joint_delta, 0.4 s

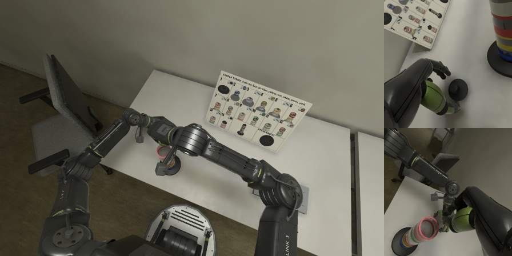R joints 78 5 -67 100 68 -68 17, 395 181 296, 4 16 -99, 28 95 17, 0, tips 15 40 124, 17 51 125, 6 45 63, -10 43 56, -22 42 51. L joints 35 45 -35 83 78 -65 -43, 516 263 44, 0 0 -100, -54 84 0, 65, tips 15 -7 124, 24 -87 125, 6 -86 125, -10 -40 66, -21 -39 59. Torso joints 459. Base. Camera 224 -10 877, 41 15 -90, 35 -94 0

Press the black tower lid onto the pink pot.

R488507494510489508500500t503511496i502489496m500500500r500499500l501500500 L497499500500499503499486t500491500i500509500m500509500r500500500l500500500 B500500500
